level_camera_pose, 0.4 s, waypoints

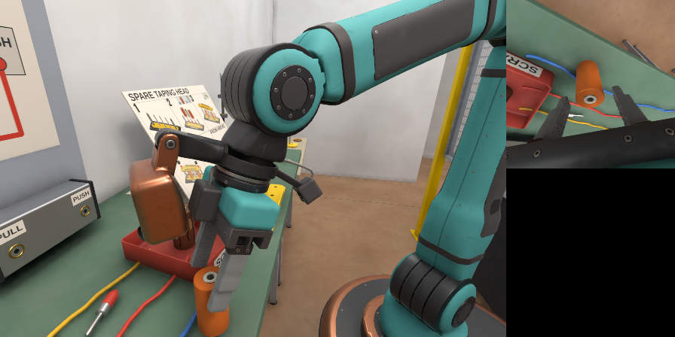R -52 225 240, -31 94 -15, 44 0 -90, 64. Camera 303, 0 35 94, 100 0 0
R487556310469594485544500410064

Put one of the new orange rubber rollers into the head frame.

R487561310469594484544500410064
